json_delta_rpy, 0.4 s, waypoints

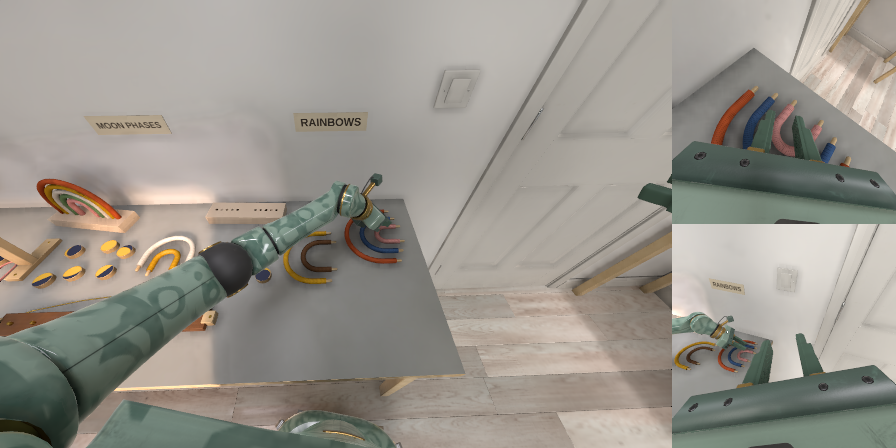R 443 -369 378, 88 41 -23, 47 -83 31, 34. L 651 -62 53, 44 -56 -70, -79 -62 0, 26. Base. Camera 160 11 553, 67 10 -74, 15 -99 0

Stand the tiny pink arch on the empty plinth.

{"right": {"position": {"x": -0.2, "y": 0.3, "z": 0.1}}, "left": {"position": {"x": 5.4, "y": 4.5, "z": -37.0}, "rotation": {"roll": -0.4, "pitch": 0.0, "yaw": -0.5}}, "base": {"forward": 0.1, "left": 0.1, "turn_left": 0.0}}
